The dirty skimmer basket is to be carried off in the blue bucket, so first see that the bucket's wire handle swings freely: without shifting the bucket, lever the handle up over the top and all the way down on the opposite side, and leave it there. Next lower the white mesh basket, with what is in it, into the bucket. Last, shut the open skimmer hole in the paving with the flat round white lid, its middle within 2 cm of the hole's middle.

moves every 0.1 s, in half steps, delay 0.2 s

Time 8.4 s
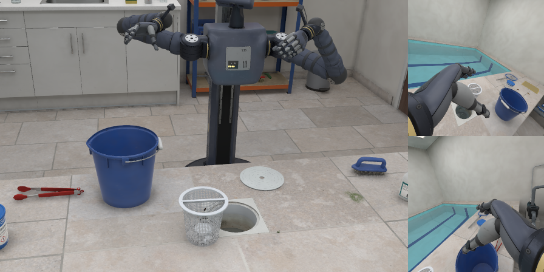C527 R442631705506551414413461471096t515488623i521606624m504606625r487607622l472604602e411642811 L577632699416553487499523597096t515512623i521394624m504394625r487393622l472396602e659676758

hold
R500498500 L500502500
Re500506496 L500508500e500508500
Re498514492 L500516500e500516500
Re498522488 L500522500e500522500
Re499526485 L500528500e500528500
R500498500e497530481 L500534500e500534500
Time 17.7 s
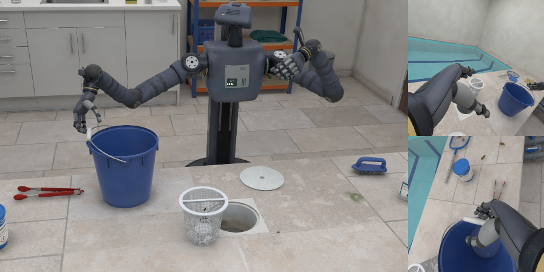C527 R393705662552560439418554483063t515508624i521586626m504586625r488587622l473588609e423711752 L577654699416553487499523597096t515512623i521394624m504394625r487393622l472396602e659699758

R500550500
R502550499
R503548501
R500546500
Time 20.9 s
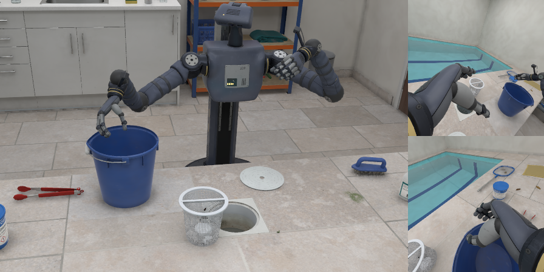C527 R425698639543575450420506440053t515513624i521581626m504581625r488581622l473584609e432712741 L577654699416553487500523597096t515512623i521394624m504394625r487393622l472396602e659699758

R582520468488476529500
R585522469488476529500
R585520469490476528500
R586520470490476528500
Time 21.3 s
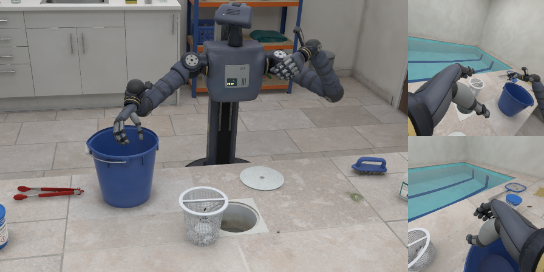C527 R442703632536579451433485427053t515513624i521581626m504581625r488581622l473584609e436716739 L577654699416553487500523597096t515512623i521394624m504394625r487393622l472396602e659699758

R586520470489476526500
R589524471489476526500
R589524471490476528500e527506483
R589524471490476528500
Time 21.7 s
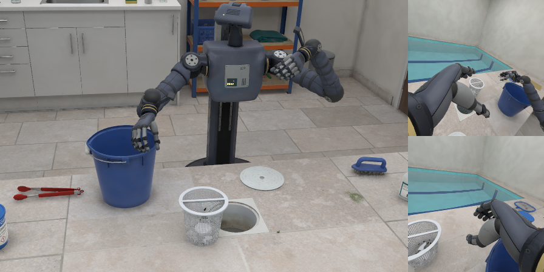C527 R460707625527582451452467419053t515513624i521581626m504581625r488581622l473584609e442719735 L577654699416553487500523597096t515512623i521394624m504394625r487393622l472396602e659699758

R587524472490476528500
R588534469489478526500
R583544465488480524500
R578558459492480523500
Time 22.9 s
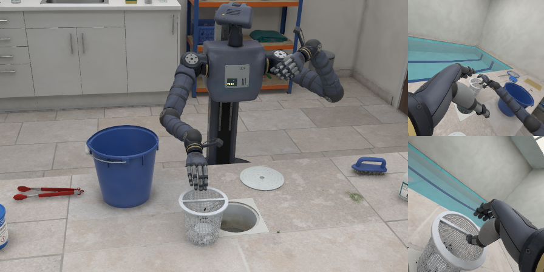C527 R506735602508582444510443419053t515513624i521581626m504581625r488581622l473584609e469722723 L577654699416553487499523597096t515512623i521394624m504394625r487393622l472396602e659699758

hold
R500516496t500504500i500496500m500496500r500496500l500497500
R501536488t500505500i500495500m500495500r500495500l500496500
R501550486t500505500i500495500m500495500r500495500l500496500
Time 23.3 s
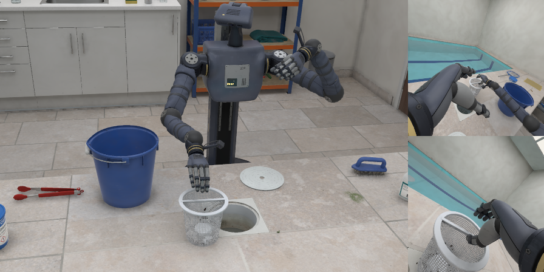C527 R506735602508582443511443419053t515513624i521581626m504581625r488581622l473583609e470722722 L577654699416553487500523597096t515512623i521394624m504394625r487393622l472396602e659699758

R501552484500498500500t500504500i500494500m500495500r500495500l500496500
R501550486t500504500i500494500m500495500r500495500l500496500
R500542487i500494500m500495500r500495500l500496500
R501524493t500503500i500494500m500495500r500495500l500496500
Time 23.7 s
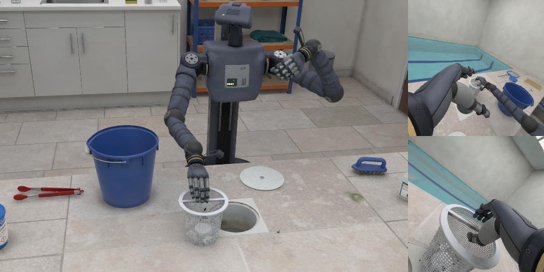C527 R507746599508582444512443419040t515519624i521573626m504574625r488574622l473578609e474722722 L577654699416553487499523597096t515512623i521394624m504394625r487393622l472396602e659699758

Rt500504500i500494500m500495500r500495500l500496500
R500498500i500494500m500495500r500495500l500496500
Rt500504500i500494500m500495500r500495500l500495500
Rt499504500i500494500m500495500r500495500l500495500
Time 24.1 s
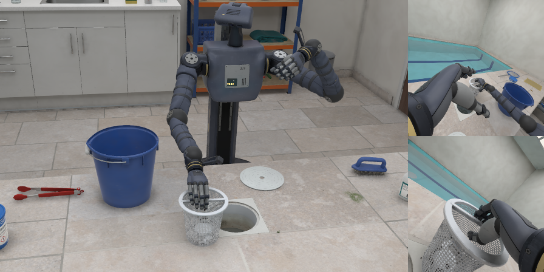C527 R507750597508582443512443419028t515523624i521566626m504568625r488568622l472573609e477722721 L577654699416553487500523597096t515512623i521394624m504394625r487393622l472396602e659699758

Rt499504500i500494500m500495500r500495500l500495500
Rt500504500i500493499m500495500r500495500l500495500
Rt500505500i500493499m500495500r500495500l500494500
Rt500505500i500494500m500495500r500494500l500494500
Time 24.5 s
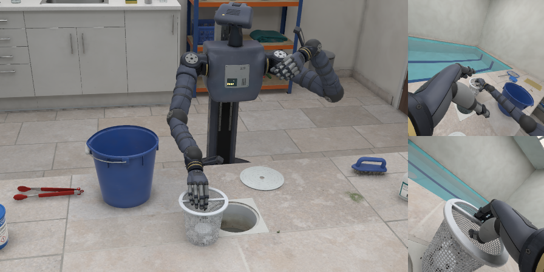C527 R507750597508582443512443419017t515528624i521558626m504561625r488561622l472566609e477722721 L577654699416553487500523597096t515512623i521394624m504394625r487393622l472396602e659699758

Rt500505500i500496500m500495500r500494500l500494500
Rt500505500m500495500r500494500l500494500
Rt500505500i500499500m500495500l500494500
R501494502t500505500m500496500l501495500
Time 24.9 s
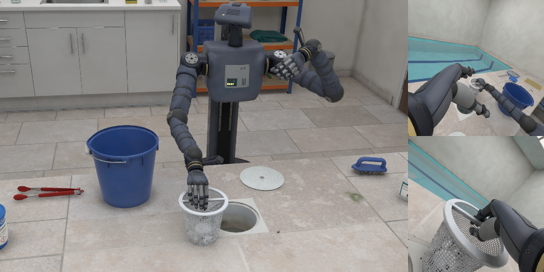C527 R507750597508582443512443419005t515533624i521552626m504555625r488554622l472559609e477722721 L577654699416553487500523597096t515512623i521394624m504394625r487393622l472396602e659699758

R501486502t500505500
R496470502t500505500
R491452505t500503499i500496499r500496500l500496500
R487426509503500501500t501511496i500493498m500498499
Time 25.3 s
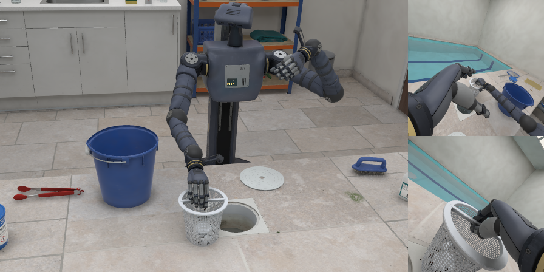C527 R507749597508582444512443419000t515538625i521552626m504551625r488551622l473553610e476722721 L577654699416553487500523597096t515512623i521394624m504394625r487393622l472396602e659699758

R480412517505502502500t502517493i499490496m500496498e455474497
R474402523507502501500t502519492i499491496l500498499
R468404526510502502500t502518493m500497498l501498499
R465404528512500501500t502516494i499491496
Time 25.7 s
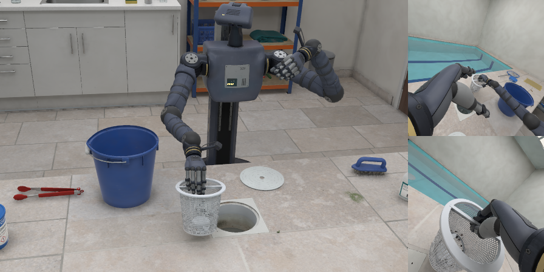C527 R503733600507584446511445417000t515540624i521549625m504548624r488547622l472550610e470719720 L577654698416553487500523597096t515512623i521394624m504394625r487393622l472396602e659699758

R462406531512500501500
R457406534512502501500i498490496
R453408536512502501500
R453410539513502502500
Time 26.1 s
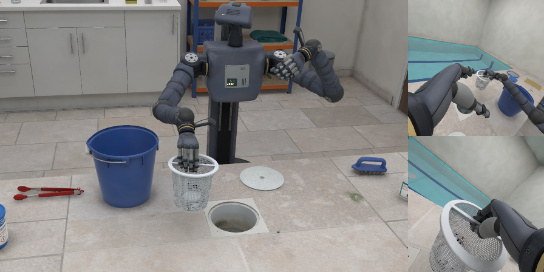C527 R496714606506588452511452413000t515541624i522549625m504547624r488547622l473549609e461711720 L577654698416553487500523597096t515512623i521394624m504394625r487393622l472396602e659699758

R453410539513502502500
R453410539513502502500l499500500
R452412537514502501500l500499500
R449422541514502501500
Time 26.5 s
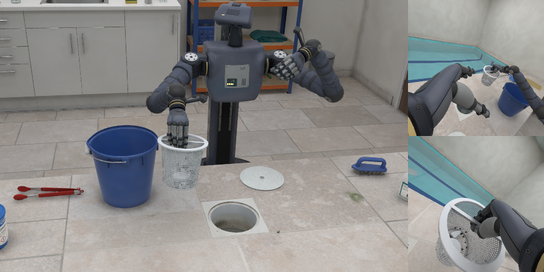C527 R486695615505592460510460409000t515541624i520550625m504547624r488547622l473548609e454702720 L577654698416553487500523597096t515512623i521394624m504394625r487393622l472396602e659699758

R441434547513502502500l501500500
R433454553512502501500
R424470558512502501500
R420484563513502502500e445488533
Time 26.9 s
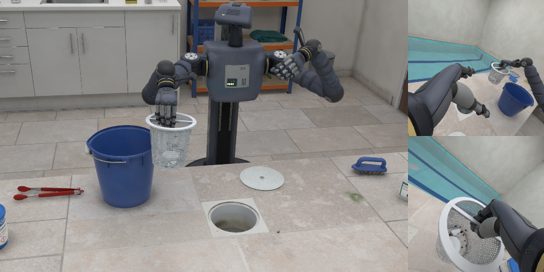C527 R474681624503595469509469405000t515541624i520550625m504547624r488547622l473548609e450693720 L577654698416553487500523597096t515512623i521394624m504394625r487393622l472396602e659699758

R419488565513502502500e442488540
R419490565512502501500
R419490565512502501500
R419490565513502502500t502515494
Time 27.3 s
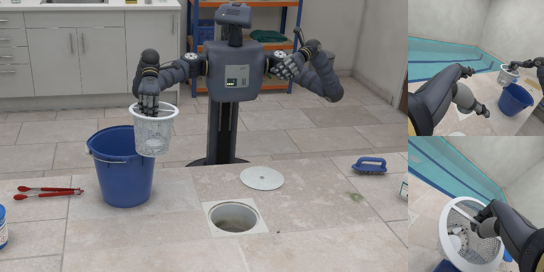C527 R457678638502597477507477403000t515541624i520550625m504547624r488547622l473549609e438690727 L577654699416553487500523597096t515512623i521394624m504394625r487393622l472396602e659699758

R419492565513502502500
R422496562512502501500
R427504559510502502500
R435512552507500501500
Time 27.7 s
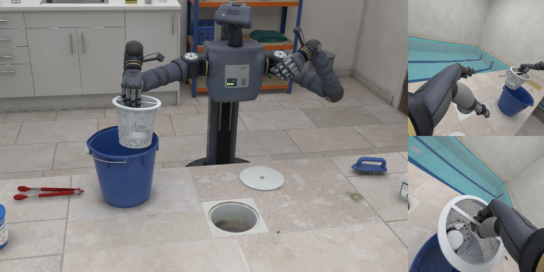C527 R440676652501599485506485401000t515541624i520550625m504548624r488547622l473549609e428689737 L577654699416553487500523597096t515512623i521394624m504394625r487393622l472396602e659699758

R445516545507500501500
R460514532
R477508521i500490496
R489504510
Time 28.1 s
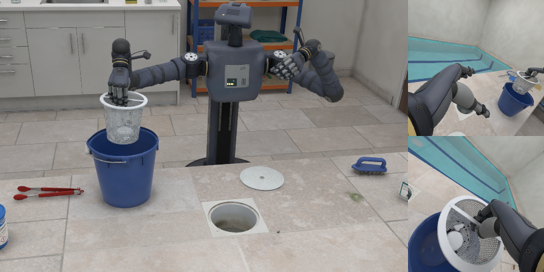C527 R427679663500600491505491401000t514541624i520550625m504548624r488547622l473549609e420689747 L577654699416553487500523597096t515512623i521394624m504394625r487393622l472396602e659699758

hold
Ri498491496
hold
R501498502
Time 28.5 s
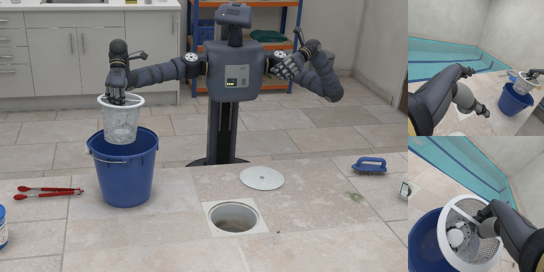C527 R425681665500600491506491401000t515542623i523549625m504548624r488547622l473549609e418689750 L577654699416553487500523597096t515512623i521394624m504394625r487393622l472396602e659699758

R501510502
R501526502
R500552500
R500572500
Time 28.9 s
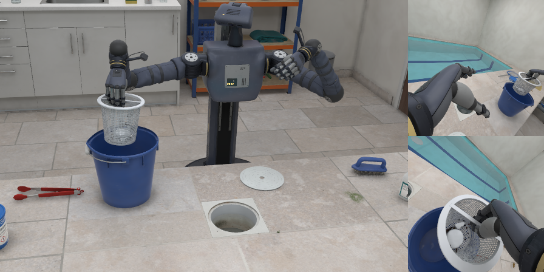C527 R425682665500600491506491401000t515542623i522550625m504548624r488547622l473549609e418689751 L577654699416553487500523597096t515512623i521394624m504394625r487393622l472396602e659699758

R501584502502502499500
R501588502l501499499e473482560
R503590501e476470558
R501590502e483466545
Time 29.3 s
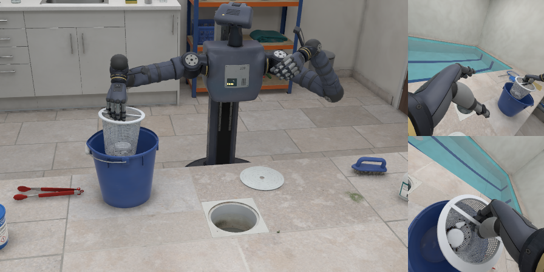C527 R425698665501600492505492400000t515542623i522550625m504548624r488547622l473549609e414691760 L577654699416553487500523597096t515512623i521394624m504394625r487393622l472396602e659699758

R501588502l500501500
R501586502
R501584502
R500582500
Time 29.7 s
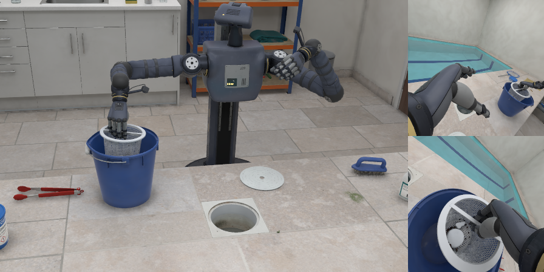C527 R425718665500600492505492400000t515542623i522550625m504548624r488547622l473549609e410685770 L577654699416553487500523597096t515512623i521394624m504394625r487393622l472396602e659699758

R500580500
R500578500t503515494
R501564502i498491497
R501550502
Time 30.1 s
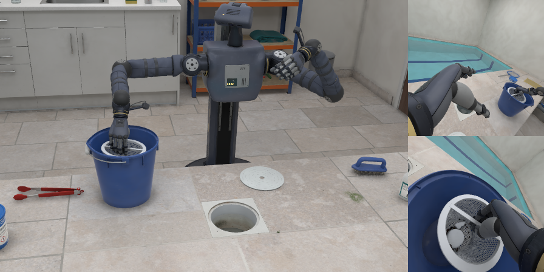C527 R425736665501600492505492400000t515542623i522550625m504548624r488547622l473550609e409683771 L577654699416553487500523597096t515512623i521394624m504394625r487393622l472396602e659699758

R500538500
R500528500
R500516500
R501510502
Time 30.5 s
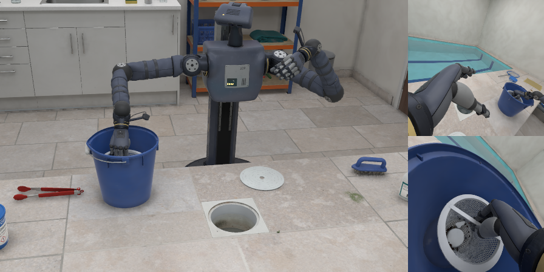C527 R425747665501600492505492400000t515542623i521551626m504548624r488547622l473550609e410687771 L577654699416553487500523597096t515512623i521394624m504394625r487393622l472396602e659699758

hold
R501508502
Rl499500500
hold
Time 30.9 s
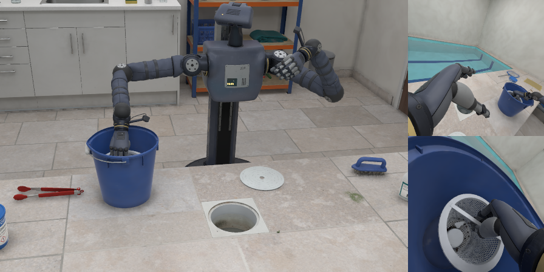C527 R425748665500600491505491400000t515542623i521551626m504548624r488547622l473550609e410688770 L577654699416553487500524597096t515512623i521394624m504394625r487393622l472396602e659699758

R500500500t502511496i500492497m500498499
Rt501504499i500497499m500499500l501500500
Rt500499500i500501500m500501500r500501500
Rt500498500i499502500m500502500r500503500l501502500
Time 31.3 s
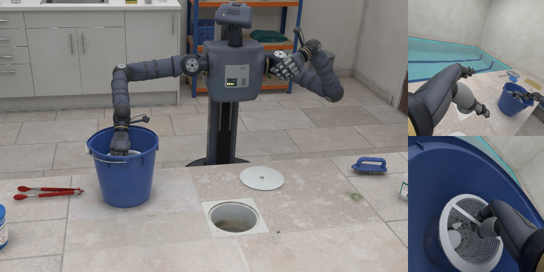C527 R425749665501600492505492400000t515542623i521550626m504548624r488547622l472550609e410688770 L577654699416553487500523597096t515512623i521394624m504394625r487393622l472396602e659699758

Rt500497500i500503500m500504500r500504500l500504500
Rt500493500i500509500m500509501r500511500l499510500
Rt500484501i500517500m500516501r500522501l499514500
Rt500477501i500519500m500519501r500522501l499521501
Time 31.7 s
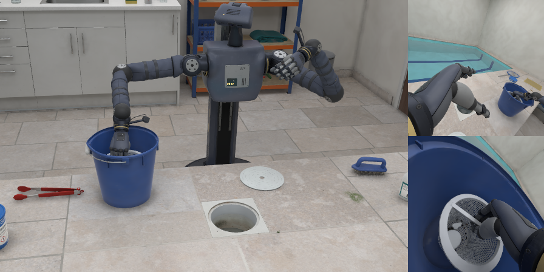C527 R425749665500600492505492400000t514539624i521553626m504551624r488551622l474553609e410688770 L577654699416553487500523597096t515512623i521394624m504394625r487393622l472396602e659699758

Rt500479501i500520500m500520501r500520499l499517501
Rt501488500m500515501r500510499l500515500
Rm500509500r500506499l500509499
hold
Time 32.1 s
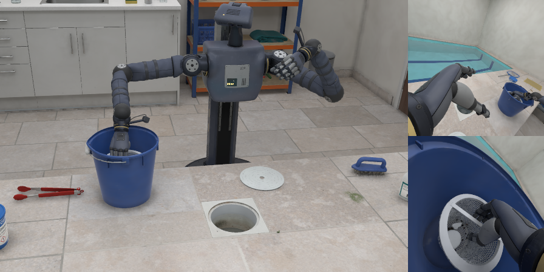C527 R425749665500600492505492400045t514515625i521577626m504574625r488577622l472576610e410688770 L577654699416553487500523597096t515512623i521394624m504394625r487393622l472396602e659699758

hold
Rr500501500
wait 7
R500494500
R500486500
R500472500
